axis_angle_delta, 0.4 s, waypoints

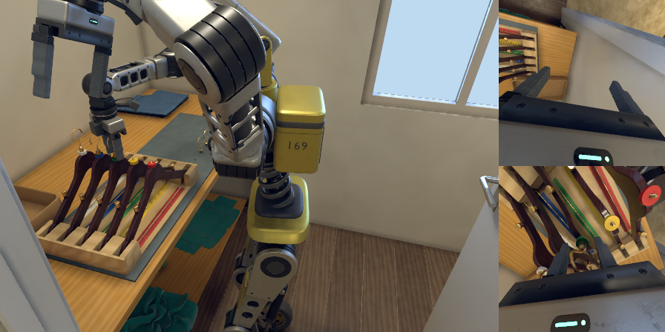R 462 -53 612, 0 0 -100, -80 59 0, 46. L 302 305 957, 19 35 -92, 12 92 37, 110. Base. Camera -26 798 1166, 8 -83 -56, -99 -10 0

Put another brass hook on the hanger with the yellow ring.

right position: -1.0 -4.8 2.6
left position: 0.0 0.0 0.0
base: 0.0 0.0 0.0
